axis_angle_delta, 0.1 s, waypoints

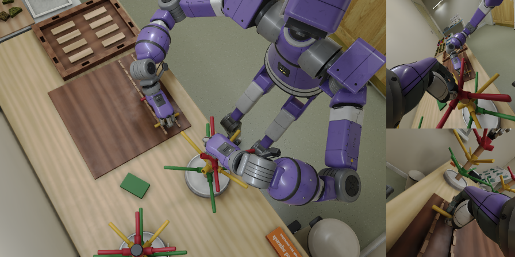R 432 -188 26, 3 13 -99, 20 97 13, 14, tips 15 32 124, 23 61 125, 6 61 125, -10 40 66. L 468 67 260, -3 -17 -99, 0 99 -17, 23, tips 15 -27 124, 24 -64 125, 6 -66 125, -11 -43 56. Base. Camera 817 237 1266, -32 -25 -92, -72 69 6

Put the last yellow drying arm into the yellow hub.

right position: 0.0 0.0 -0.1; rotation: 1.00 -0.05 -0.04 0.5; gripper: 0.6; thumb: 0.0 0.5 0.0; index: 0.1 -0.5 0.0; middle: 0.0 -0.5 0.0; ring: 0.0 0.0 0.0
left position: 0.1 0.0 -0.5; rotation: 0.90 0.29 0.33 0.5; gripper: 0.8; thumb: 0.0 -2.7 -1.0; index: -0.3 1.3 -0.4; middle: 0.0 1.3 -0.5; ring: 0.0 0.0 0.0
base: 0.0 0.0 0.0
